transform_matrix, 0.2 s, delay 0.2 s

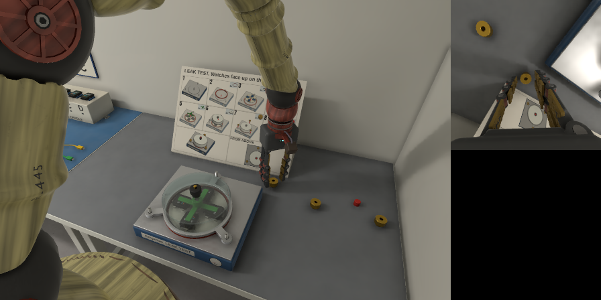R 640 -12 820, 0 0 -100, -75 66 0, 42. Base. Camera 66 -241 1393, 65 45 -61, 56 -83 -3
matrix: -0.660 -0.751 -0.003 0.640 -0.751 0.660 0.000 -0.012 0.002 0.002 -1.000 0.820; gripper: 0.042
base: 0.000 0.000 0.000

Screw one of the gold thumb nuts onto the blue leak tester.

matrix: -0.660 -0.751 -0.001 0.640 -0.751 0.660 0.000 -0.013 0.001 0.001 -1.000 0.810
